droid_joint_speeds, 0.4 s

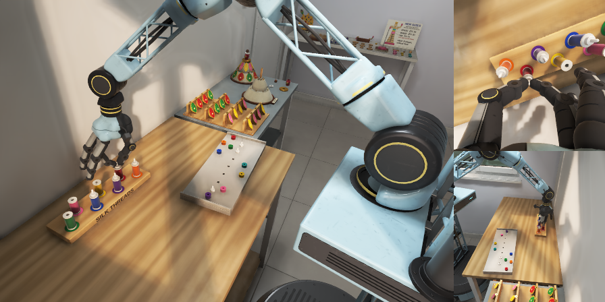R joints 1 52 23 86 -20 44 -48, 808 198 99, 2 7 -100, 26 96 8, 0, tips 0 -14 175, 30 95 176, 0 10 177, -30 94 176. Torso joints 545. Camera 94 637 713, 44 -69 -58, -81 -58 6

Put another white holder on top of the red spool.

[0.00, 0.00, 0.00, 0.00, 0.00, 0.00, 0.00, 0.97, 0.000, -0.029, 0.008, 0.000, 0.000, 0.000, 0.000, 0.038, 0.016, 0.000, 0.000, 0.000, 0.000]
